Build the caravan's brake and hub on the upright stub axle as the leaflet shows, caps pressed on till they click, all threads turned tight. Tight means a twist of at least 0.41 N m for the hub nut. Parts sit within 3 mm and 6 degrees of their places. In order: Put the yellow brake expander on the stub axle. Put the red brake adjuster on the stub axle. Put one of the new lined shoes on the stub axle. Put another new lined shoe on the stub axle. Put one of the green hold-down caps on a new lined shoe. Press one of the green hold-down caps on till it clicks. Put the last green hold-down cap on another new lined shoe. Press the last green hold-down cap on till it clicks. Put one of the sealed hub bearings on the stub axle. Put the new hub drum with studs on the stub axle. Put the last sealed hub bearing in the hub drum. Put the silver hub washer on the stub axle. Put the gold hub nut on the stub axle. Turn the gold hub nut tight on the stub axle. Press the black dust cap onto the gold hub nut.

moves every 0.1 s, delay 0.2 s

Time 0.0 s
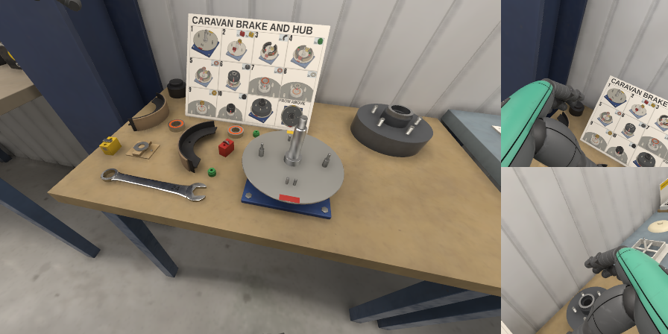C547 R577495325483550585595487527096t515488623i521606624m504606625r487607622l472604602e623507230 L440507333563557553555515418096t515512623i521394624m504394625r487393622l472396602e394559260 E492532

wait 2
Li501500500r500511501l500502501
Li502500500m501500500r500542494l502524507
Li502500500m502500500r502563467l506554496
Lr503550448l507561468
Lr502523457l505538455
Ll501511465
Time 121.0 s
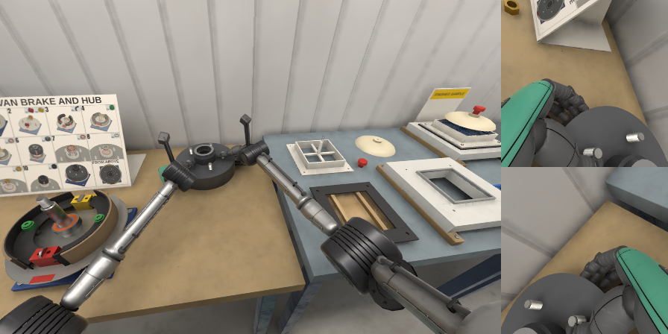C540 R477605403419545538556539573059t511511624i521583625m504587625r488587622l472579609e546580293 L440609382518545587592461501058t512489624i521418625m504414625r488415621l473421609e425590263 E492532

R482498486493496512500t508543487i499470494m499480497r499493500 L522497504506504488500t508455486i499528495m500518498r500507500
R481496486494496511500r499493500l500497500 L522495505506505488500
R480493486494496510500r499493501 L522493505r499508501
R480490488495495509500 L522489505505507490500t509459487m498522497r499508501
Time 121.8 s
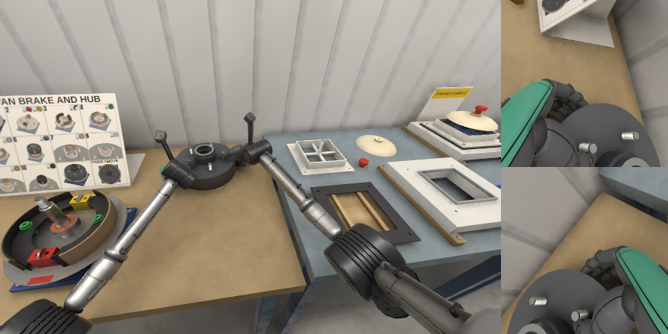C540 R477603399417541536554547570059t506519623i523590625m506596625r489597621l473585608e548582290 L442607381520542588589454502058t507480623i521411625m505405625r488405620l473414608e427591261 E492532

R480473490e498493504 L519473504t512464488l501507502
R481473490 L519473503
R481474490 L519474503r500510502l501507502
L519477503
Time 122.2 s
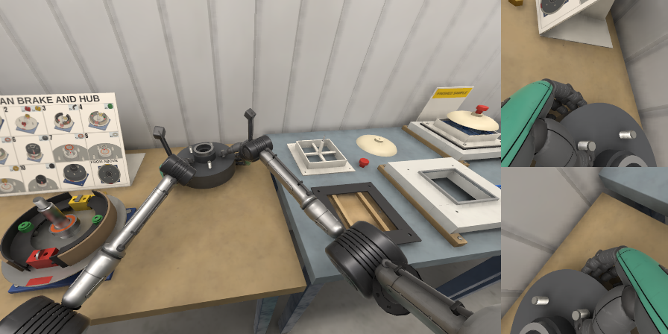C540 R477601399416542536554549569059t505520623i522591625m504597625r488598621l472586608e549581290 L443605380520543588588453503058t506478623i521408625m504402625r487402620l472410608e426590261 E492532

hold
Lr501510502l501507502
hold
R481479490 L519480502
R481476489 L519477501
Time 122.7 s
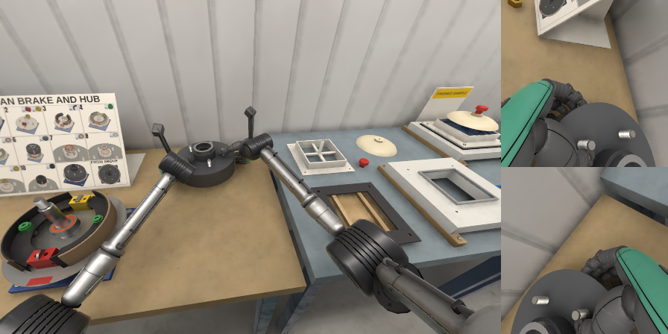C540 R477600399416542535553549569059t505520623i522591625m504597625r488598621l472586608e549580291 L443603381521543588588452502058t506477623i521407625m504401625r487400620l472409608e426589262 E492532

R483471488 L520473499r501509502l501507502
R484463486e505495504 L521466497
R486457483e512492506 L523459494
R489450480e516491506 L524452491
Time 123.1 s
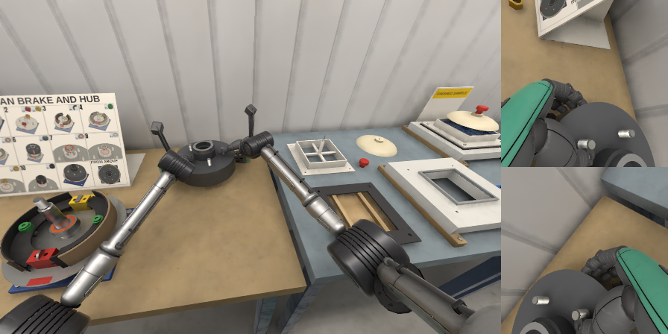C540 R478596397416542535554549569059t504520623i522591625m504597625r487598621l471586608e551580291 L444600379521542588588452502058t506476623i521407625m504401625r487399621l471408608e426589262 E492532

R491447476501495509500r500491501l501492502e514494504 L525449487
R493448472 L527450483508506495500
R495451469501495508500 L528453479
R497453467501496508500m500471497l501494501 L529456477e501501500
